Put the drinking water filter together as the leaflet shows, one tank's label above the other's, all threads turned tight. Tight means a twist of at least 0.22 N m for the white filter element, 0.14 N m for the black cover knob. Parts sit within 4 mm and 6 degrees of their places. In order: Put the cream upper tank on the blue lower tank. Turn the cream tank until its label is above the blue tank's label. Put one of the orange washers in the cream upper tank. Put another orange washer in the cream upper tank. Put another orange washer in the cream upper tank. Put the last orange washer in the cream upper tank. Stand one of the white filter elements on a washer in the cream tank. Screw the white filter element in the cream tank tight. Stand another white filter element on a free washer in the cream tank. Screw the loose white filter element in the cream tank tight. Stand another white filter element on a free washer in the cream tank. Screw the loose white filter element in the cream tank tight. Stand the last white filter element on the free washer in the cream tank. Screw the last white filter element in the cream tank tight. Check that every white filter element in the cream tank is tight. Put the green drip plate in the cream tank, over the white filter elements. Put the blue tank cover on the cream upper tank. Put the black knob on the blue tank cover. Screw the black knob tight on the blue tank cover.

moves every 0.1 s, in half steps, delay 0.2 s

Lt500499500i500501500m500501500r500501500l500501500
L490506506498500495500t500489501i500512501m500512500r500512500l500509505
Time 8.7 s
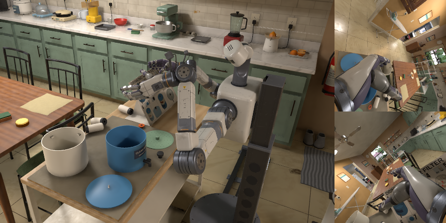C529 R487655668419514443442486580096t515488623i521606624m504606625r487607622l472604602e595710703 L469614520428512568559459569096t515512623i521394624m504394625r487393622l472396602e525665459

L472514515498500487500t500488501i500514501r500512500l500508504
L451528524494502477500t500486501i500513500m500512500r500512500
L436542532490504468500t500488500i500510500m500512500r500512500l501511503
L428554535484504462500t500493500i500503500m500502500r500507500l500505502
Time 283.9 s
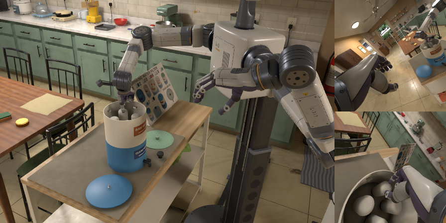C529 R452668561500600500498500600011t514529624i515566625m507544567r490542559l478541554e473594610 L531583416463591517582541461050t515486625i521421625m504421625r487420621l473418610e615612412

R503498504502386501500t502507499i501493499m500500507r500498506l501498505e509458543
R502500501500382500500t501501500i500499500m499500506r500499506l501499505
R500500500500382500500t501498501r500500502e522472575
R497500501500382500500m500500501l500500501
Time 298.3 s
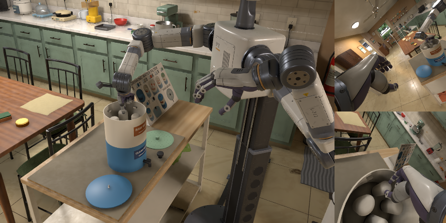C529 R452669561501600500497500600011t514529624i515566625m507544568r490541560l478540555e473598609 L531583417463591517582541461050t515486625i521421625m504421625r487420621l473418610e615612412

R495494502t502504500i501496499e497484496
R495482502499492502500t500501500i500499500e496460500
R495482502499454502500t500499500i500502500e495434504
R497490501500412500500t499498500i499501500m500500502r500500502l500500501e500438522
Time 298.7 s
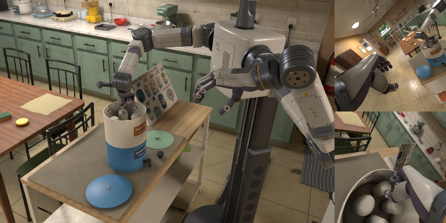C529 R452669561500600500497500600009t515530624i515564625m507544568r490541560l478540555e473594609 L531583416463591517582541461050t515486625i521421625m504421625r487420621l473418610e615612412

R502496501500388500500t500498500m500499503r500499503l500500502e507452542
R504498500500384500500i500499500m500499504r500498503
R502500501500382500500m500499503r500499503l500500502e519468571
R499500502500382500500
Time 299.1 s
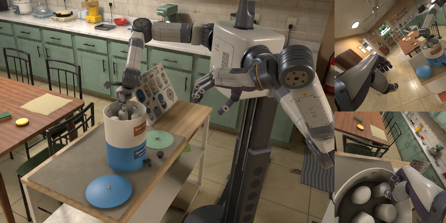C529 R451667561500600500449500586011t515529624i515566625m507544569r490541562l478540556e473585614 L531583416463591517582541461050t515486625i521421625m504421625r487420621l473418610e615612412

R500502500498380499500m499500502r500500502l501500502
R500500500498380499500e550504612
R500500500499382502500r500500501e557516611
R499500502499384502500m500501501l500499501
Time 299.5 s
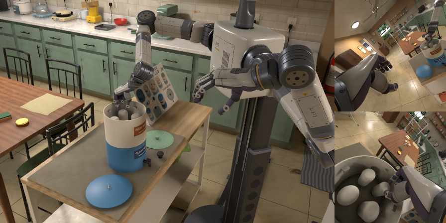C529 R452667561501600500400501509011t515528624i515566625m506543573r490540565l478540558e481580636 L531583416463591517582541461050t515486625i521421625m504421625r487420621l473418610e615612413

R499500502498398499500m500501501
R497498501498412499500
R498500499498424499500e502448492
R496500498497440501500
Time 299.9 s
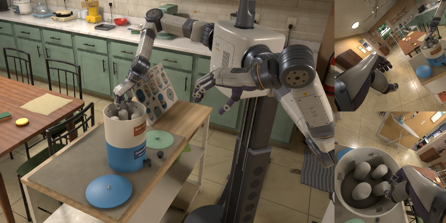C529 R452667561501600501422501437011t515528624i515566625m506543574r490540566l478539560e489579648 L531583417463591517582541461050t515486625i521421625m504421625r487420621l473418610e615612413

R496498498497458501500e490442468
R497500501500466500500e492462476
R497498501500468500500
R497500501500470500500
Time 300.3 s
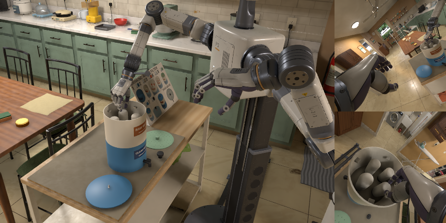C529 R452667561500600500450500414011t515528624i515566625m506543574r490540566l478539560e488570644 L531583416463591517582541461050t515486625i521421625m504421625r487420621l473418610e615612412

R500502500500468500500
R502502501500468500500
R500500500500456500500e509572527
R500500500500438500500e502584514
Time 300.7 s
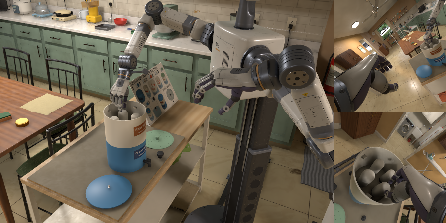C529 R451667561500600500470500405011t515528624i515566625m506543574r490540566l478539560e487572644 L531583416463591517582541461050t515486625i521421625m504421625r487420621l473418610e615612412

R501500503500424500500e495580497 Le500498500
R500500500500408500500
R499500497500394500500
R499510497498414499500
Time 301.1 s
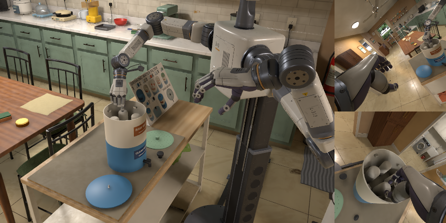C529 R452667561500600501509501400011t515528624i515566625m506543574r490540566l478539560e488587647 L531583417463591517582541461050t515486625i521421625m504421625r487420621l473418610e615612412

R499524497498454499500
R500528500500516500500e505506507
R501514503502572501500e524484544
R502512505502598501500t500506499i501495499r500500499l501500499e536474561
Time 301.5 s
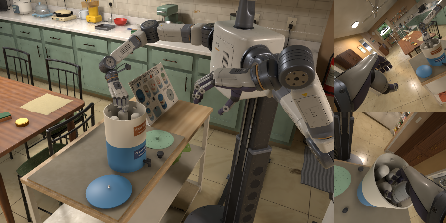C529 R451669561501600500560499420011t515528624i515566625m506543574r490540566l478539560e482594637 L531583416463591517582541461050t515486625i521421625m504421625r487420621l473418610e615612412

R503512504500592500500t502507499i501493498m500500498r500501498l501500498
R499512502500582500500m500500497
R499510502501572498500t504506499r500501498l500501498
R501510503500562500500m500500498r500500498
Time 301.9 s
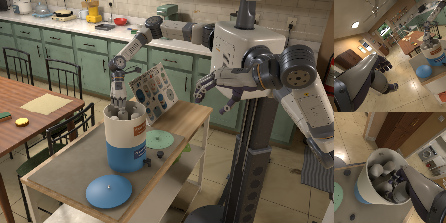C529 R451670561500600500510500401012t513528624i515567625m506544574r490540565l479539559e487590646 L532583417463591517582541461050t515486625i521421625m504421625r487420621l473418610e615613412

R503510504498556499500
R504510502498552499500i500493499e508504511
R504510502499552497500e509526514
R504510502500558500500
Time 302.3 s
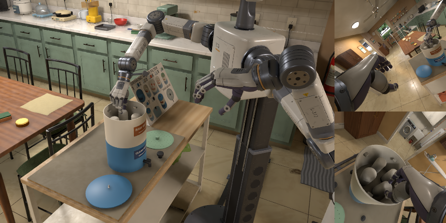C529 R451670561500600500462500408012t514528624i515567625m506544571r490541563l479540557e490584650 L531583416463591517582541461050t515486625i521421625m504421625r487420621l473418610e615612412

R502510501500566500500
R502510501500572500500
R502510501500582500500
R502510501500598500500e472536458
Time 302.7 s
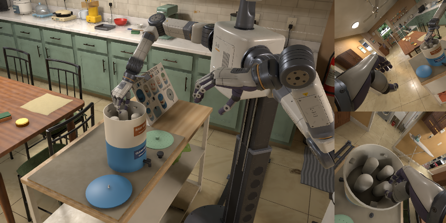C529 R451670561500600500432500427012t514528624i515567625m506543570r490540563l479540557e491589651 L531583417463591517582541461050t515486625i521421625m504421625r487420621l473418610e615612412

R500510500498614499500e457532435
R500510500498622499500e450536413
R500510500500620500500e453538408
R500510500502620501500e459540402
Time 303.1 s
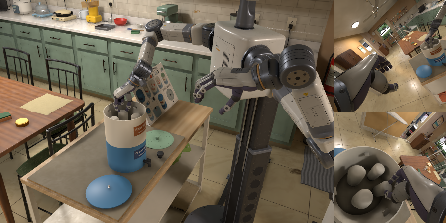C529 R451670561500600500401500484012t515528624i515567625m506543570r490540563l479540557e486596644 L531583417463591517582541461050t515486625i521421625m504421625r487420621l473418610e615612412

R500508500502620501500l500500499e468544405
R500508500501620498500e476536411
R500510500501620498500e476506416
R500510500502620501500e475474422
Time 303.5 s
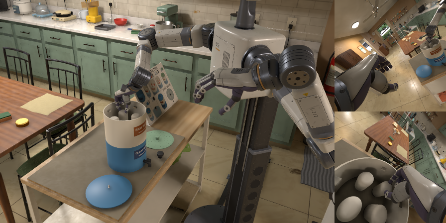C529 R451670561500600499422500563012t515528624i515566625m506543570r490540563l479540557e478603626 L531583416463591517582541461050t515486625i521421625m504421625r487420621l473418610e615612412

R500508500502600501500e480466438
R500508500502556501500m500500499e490476468
hold
hold
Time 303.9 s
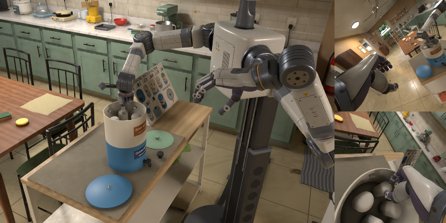C529 R451670561500600500490500599012t514528624i515566625m506543570r490540562l478540556e474601611 L531583416463591517582541461050t515486625i521421625m504421625r487420621l473418610e615612412

hold
Rt504505499i500495499
Rt501502500i500498500
R500506500t500499500i500501500
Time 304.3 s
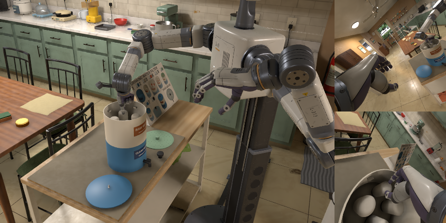C529 R452670561500600500497500600012t513528624i515566625m506543569r490540562l478540556e473599610 L531583417463591517582541461050t515486625i521421625m504421625r487420621l473418610e615612412

R500486500i500502500e497480501
R500462500t500499500e495458504
R497442501e494436499
R500440500t501499500m500500502r500500502l500500502e496428500
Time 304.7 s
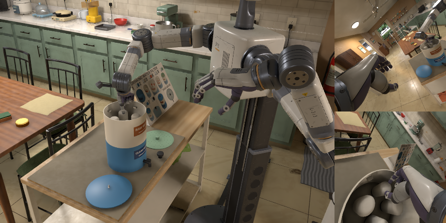C529 R452668561500600501497499600014t513527624i515568625m506543569r490540562l478540556e473598610 L531583417463591517582541461050t515486625i521421625m504421625r487420621l473418610e615612412

R500458500t502498500i500501500l500499502e498448495
Rt502498501m500499503r500500502l501499502
Rm500500502r500500502l500500501
Rm500500502l500500501
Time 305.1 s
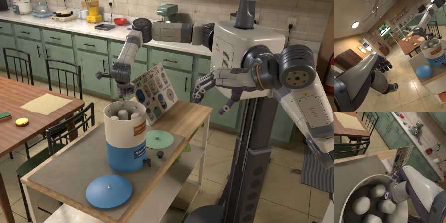C529 R452658561500600500498500600016t514525624i515569625m506543571r490540564l478539558e472586610 L531583416463591517582541461050t515486625i521421625m504421625r487420621l473418610e615612412

Rm500501502l500500501
hold
hold
Rt500497500i500505501m500500503
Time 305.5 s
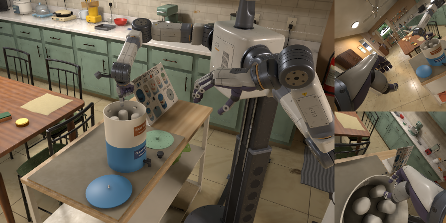C529 R451659561500600501498499600017t515524625i515569625m506543573r490540566l478539559e472586610 L531583417463591517582541461050t515486625i521421625m504421625r487420621l473418610e615612412

Rt500487502i500514502m499502518
Rt500474501i503526501m498521541
R500500500t500469498i506526499m497553546
Rt501476496i505520497m500553530
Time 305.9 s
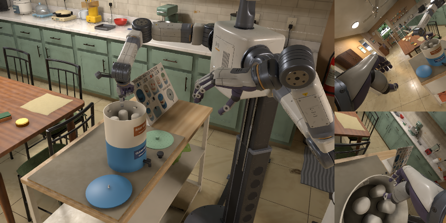C529 R451658561500600501498499600039t515511627i516584627m505546595r490540566l478539559e472586610 L531583417463591517582541461050t515486625i521421625m504421625r487420621l473418610e615612412

Ri506511497m502542509
Rm503519500
hold
Rt500504501i500498501m500497500
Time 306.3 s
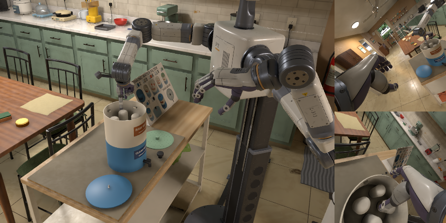C529 R452658561500600500498499600096t515488623i523605624m506604625r490540566l478539559e472586610 L531583416463591517582541461050t515486625i521421625m504421625r487420621l473418610e615612412

R496496498500490500500t500518501i500483501m500488500e501486503
R491492495500476500500t499518501i500484501m500488500e501468498
R485488481500460500500t499514500i500488500m500488500e499464484
R480490460500448500500t500507500i500490500m500488500e499474477
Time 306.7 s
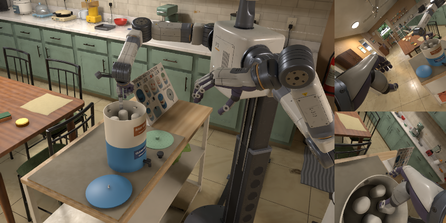C529 R451658561500600500493500600082t516499624i524594626m506597625r490540566l478539559e472585610 L531583417463591517582541461050t515486625i521421625m504421625r487420621l473418610e615612412

R476508438500450500500t500507500i500495500m500488500e496494460
R474536424500464500500i500495500m500495500e495516436
R475552435500476500500t500503500i500499500m499500500
R478552459500482500500t500510500i500495500m500497500r500500499l501500499
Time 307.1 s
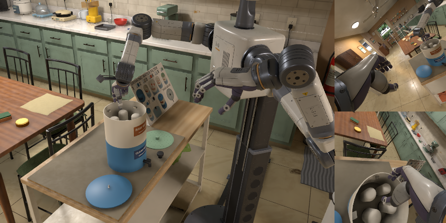C529 R446659550500600500460500591056t515511624i524583625m506582625r490540566l478539559e472581601 L531583417463591517582541461050t515486625i521421625m504421625r487420621l473418610e615612412

R486532484t500502500i500499500m500498500r499500500l501500500
R496514498499496502500t500499500i500499500r500500501
Rr500500501l500500501
hold
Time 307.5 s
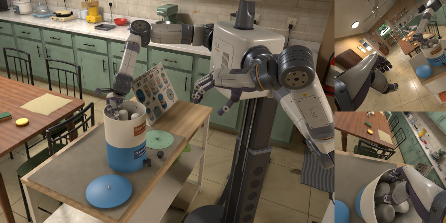C529 R443667544500600501452499588050t515515624i524581625m506581625r490540566l479539559e471585595 L531583416463591517582541461050t515486625i521421625m504421625r487420621l473418610e615612412

R500510500
R498526499
R498536499
R500536500t500503500i500498500m500498500
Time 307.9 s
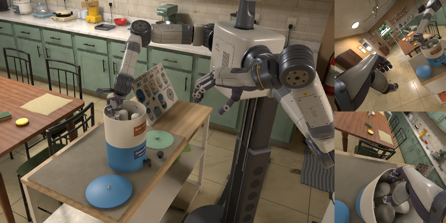C529 R443669545499600500452499588053t515513624i524581625m506581625r490540566l479539560e471587595 L531583416463591517582541461050t515486625i521421625m504421625r487420621l473418610e615612412

R500524500t500505500i500495500m500495500
Rt500505500i500495500
R500500500t500504500i500495500m500495500
Rt500499500i500495500m500495500
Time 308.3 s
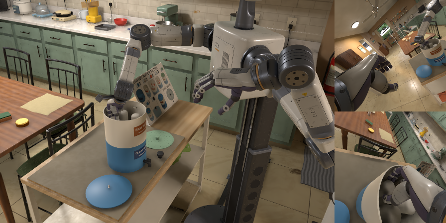C529 R443674545500600500452499588047t515516624i524577626m506578625r490540566l479539560e472590594 L531583417463591517582541461050t515486625i521421625m504421625r487420621l473418610e615612412

Ri500495500m500495500
Ri500498500m500495500
Rt500503500i500498500m500499500
Rt501515498i499494498m500495498r500500498l500500498
